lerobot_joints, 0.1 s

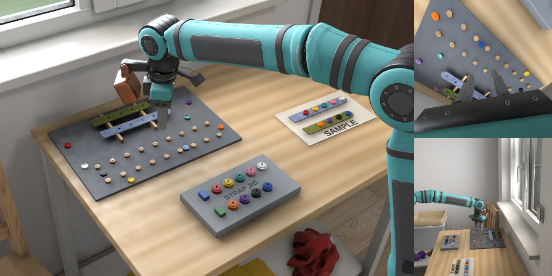R joints 1 12 94 0 74 -35, 772 -7 94, 0 1 -100, -57 82 1, 38. Base. Camera 91 809 923, 43 -64 -64, -81 -59 4
{"j1.pos": 0.7, "j2.pos": 12.1, "j3.pos": 94.2, "j4.pos": 0.4, "j5.pos": 73.5, "j6.pos": -35.3, "grip.pos": 35, "forward.pos": 0.0, "left.pos": 0.0, "turn_left.pos": 0.0}

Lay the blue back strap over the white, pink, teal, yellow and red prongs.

{"j1.pos": 1.0, "j2.pos": 16.6, "j3.pos": 88.6, "j4.pos": 0.0, "j5.pos": 74.4, "j6.pos": -47.5, "grip.pos": 35, "forward.pos": -0.2, "left.pos": 0.0, "turn_left.pos": 0.0}
